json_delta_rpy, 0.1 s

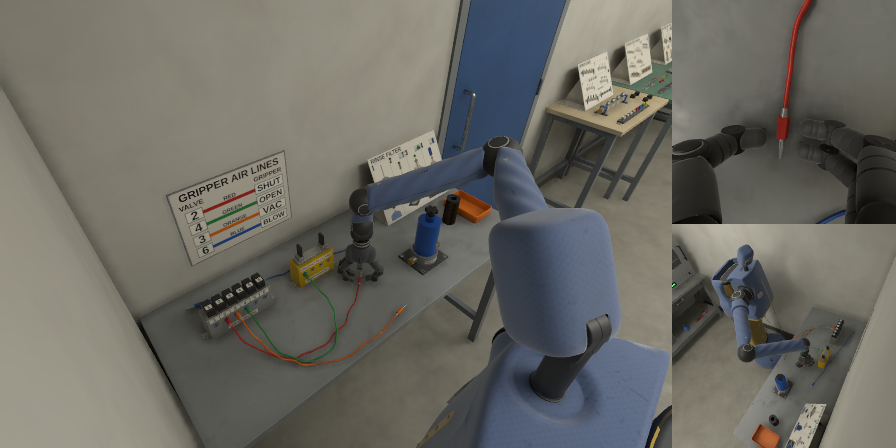R 698 -421 2, 0 0 -100, 83 56 0, 35, tips 0 -31 158, 15 27 160, -15 26 160. Base. Camera 80 354 1098, 53 -56 -64, -73 -68 -1

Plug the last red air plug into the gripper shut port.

{"arm": {"position": {"x": 0.0, "y": -0.3, "z": 0.3}, "grip": 0.09, "thumb": {"thumb_x": 0.0, "thumb_y": 3.5, "thumb_z": -1.3}, "index": {"index_x": 0.0, "index_y": -2.9, "index_z": -1.0}, "middle": {"middle_x": 0.0, "middle_y": -2.5, "middle_z": -1.0}}}
